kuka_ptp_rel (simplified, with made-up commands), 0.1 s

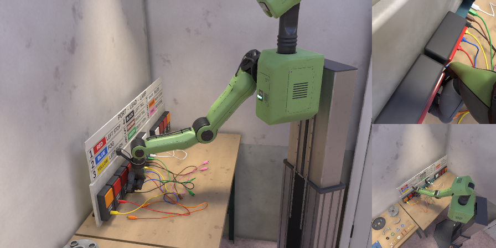R joints 33 8 53 -79 119, 616 -247 42, 43 41 -81, -36 -74 -57, 1, tips 16 35 106, 18 57 108, 7 45 63, -11 43 56. Torso joints 845. Base. Camera 688 1018 877, -24 -89 -39, -96 28 -4

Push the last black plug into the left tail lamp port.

PTP_REL {A1 0.32, A2 0.08, A3 -0.54, A4 0.21, A5 -0.08}
GRIP(0.0)
